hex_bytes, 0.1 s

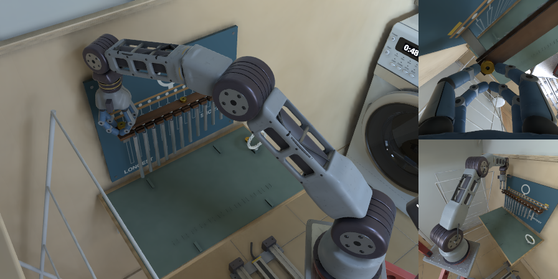R -266 809 850, 0 100 0, 100 0 -4, 23, tips 18 -20 147, 18 19 147, -18 7 142, -18 -7 142. Base. Camera 1165, -1 71 70, 100 1 0

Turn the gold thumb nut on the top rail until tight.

8058007B2800800800C517F67D67FF80082980B80085C8188007A3818800800800
